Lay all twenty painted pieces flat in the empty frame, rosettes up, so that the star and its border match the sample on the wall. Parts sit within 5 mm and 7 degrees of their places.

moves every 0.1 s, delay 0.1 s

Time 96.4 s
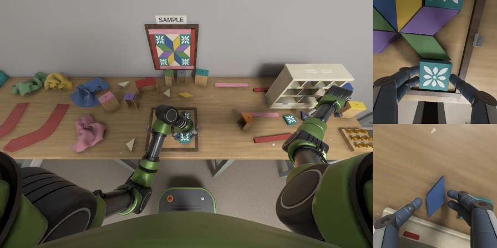C560 R685681364501600499412500452049t500467645i512532647m488533647e608625295 L500680331501600500600499499054t500536645i512464647m488464646e451658257 E500560

R499505499 L499507499
R499505499 L499507499
R499505499 L499505500
R499505499 L499503501
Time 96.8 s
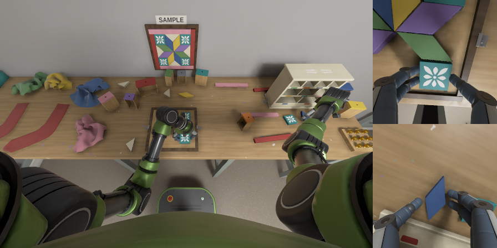C560 R685683364501600500412501452049t500467645i512532647m488533647e608625295 L500683331501600500600499499054t500536645i512464647m488464646e451658256 E500560

R499506499
R499504499 L499501501
hold
hold
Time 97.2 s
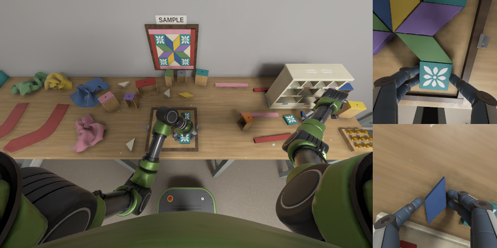C560 R685685364501600500412501452049t500467645i512532647m488533647e608625295 L500683331501600500600499499054t500536645i512464647m488464646e451658256 E500560

hold
Rt500502501i500497500m500497500 Lt500492499i500508499m500507499
Rt500504501i500494500m500495500 Lt500497500i500503500m500503500
Rt500505500m500495500 L499499499t500501500i500499500m500499500
Rt500506500i500494500m500495500 Lt500502500i500498500m500498500
Rt500506500i500494500m500495500 Lt500503500i500497500m500497500
